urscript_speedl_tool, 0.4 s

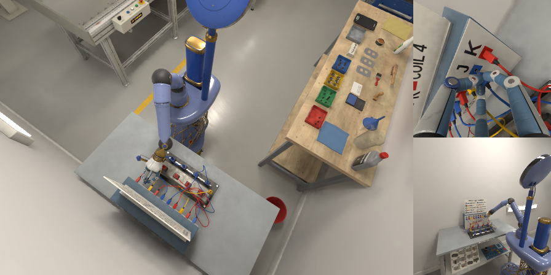R -256 1115 187, -45 61 -66, 34 79 51, 4, tips 0 -6 143, 11 4 146, -13 4 145. Base. Camera 1315, 7 92 38, 100 -7 0

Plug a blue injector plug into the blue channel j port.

speedl(in_tool([-0.002, -0.002, 0.003, 0.00, 0.00, 0.00]), a=5)
rq_move(231)
set_thumb([0.000, -0.003, 0.002])
set_index([-0.003, 0.000, -0.003])
set_middle([0.000, 0.000, 0.000])
set_base([0.000, 0.000, 0.000])
